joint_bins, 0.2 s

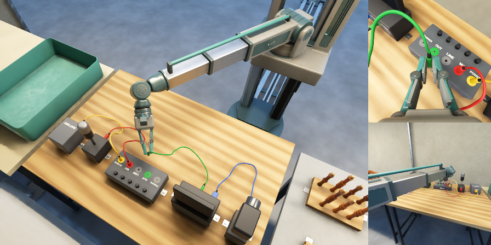R joints 29 91 172 172 47 -73 101, 894 -280 133, 61 47 -64, 66 -74 8, 10. Torso joints 591. Base. Camera 1201 61 954, -49 -28 -83, -49 87 -1

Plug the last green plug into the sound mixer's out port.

126 121 131 131 154 142 126 0 128 128 128 128
